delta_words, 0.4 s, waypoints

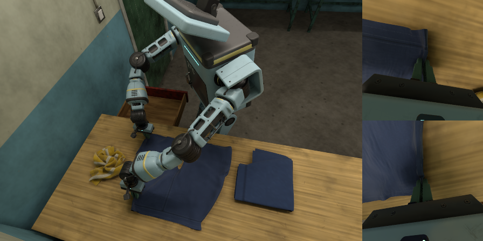R -314 1068 678, 1 100 0, -96 1 27, 3. L -341 1070 318, -8 97 -25, -96 -1 27, 6. Base. Camera 1893, -8 80 59, 100 10 0

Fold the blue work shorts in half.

R right 4 up 19 tipaway 0 close 2 L right 4 up 17 near 1 close 5 B500500500
